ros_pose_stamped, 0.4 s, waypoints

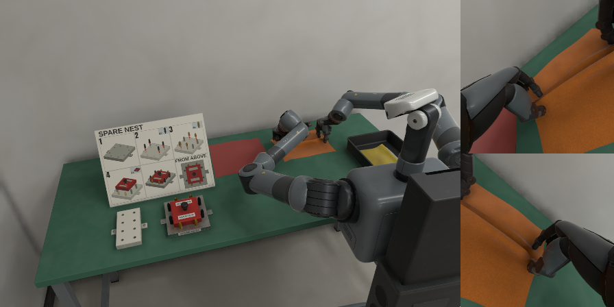R 724 -49 837, 1 0 -100, 100 8 1, 18, tips 17 19 124, 25 64 124, 6 44 75, -13 40 67. L 704 150 836, 1 0 -100, -100 -9 -1, 9, tips 17 -27 123, 25 -61 124, 6 -44 68, -13 -41 61. Base. Camera -635 560 1778, 81 -10 -58, -16 -99 -6
right_pose: {position: {x: 0.7237, y: -0.0488, z: 0.8370}, orientation: {x: 0.677, y: 0.736, z: 0.004, w: 0.005}}
right_gripper: {position: 0.0183}
right_thumb: {thumb_x: 0.0166, thumb_y: 0.0193, thumb_z: 0.1237}
right_index: {index_x: 0.0251, index_y: 0.0644, index_z: 0.1242}
right_middle: {middle_x: 0.0056, middle_y: 0.0438, middle_z: 0.0746}
right_ring: {ring_x: -0.0131, ring_y: 0.0401, ring_z: 0.0665}
left_pose: {position: {x: 0.7038, y: 0.1498, z: 0.8360}, orientation: {x: -0.740, y: 0.673, z: -0.001, w: 0.003}}
left_gripper: {position: 0.0093}
left_thumb: {thumb_x: 0.0167, thumb_y: -0.0268, thumb_z: 0.1230}
left_index: {index_x: 0.0248, index_y: -0.0611, index_z: 0.1241}
left_middle: {middle_x: 0.0056, middle_y: -0.0440, middle_z: 0.0683}
left_ring: {ring_x: -0.0133, ring_y: -0.0414, ring_z: 0.0606}
base: {forward: 0.0000, left: 0.0000, turn_left: 0.000}

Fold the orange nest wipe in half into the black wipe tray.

right_pose: {position: {x: 0.7252, y: -0.0484, z: 0.8358}, orientation: {x: 0.677, y: 0.736, z: 0.004, w: 0.005}}
right_gripper: {position: 0.0027}
right_thumb: {thumb_x: 0.0175, thumb_y: 0.0313, thumb_z: 0.1223}
right_index: {index_x: 0.0247, index_y: 0.0562, index_z: 0.1226}
right_middle: {middle_x: 0.0056, middle_y: 0.0439, middle_z: 0.0694}
right_ring: {ring_x: -0.0131, ring_y: 0.0401, ring_z: 0.0613}
left_pose: {position: {x: 0.7053, y: 0.1502, z: 0.8348}, orientation: {x: -0.740, y: 0.673, z: -0.001, w: 0.003}}
left_gripper: {position: 0.0085}
left_thumb: {thumb_x: 0.0175, thumb_y: -0.0287, thumb_z: 0.1229}
left_index: {index_x: 0.0247, index_y: -0.0611, index_z: 0.1242}
left_middle: {middle_x: 0.0056, middle_y: -0.0440, middle_z: 0.0718}
left_ring: {ring_x: -0.0133, ring_y: -0.0405, ring_z: 0.0635}
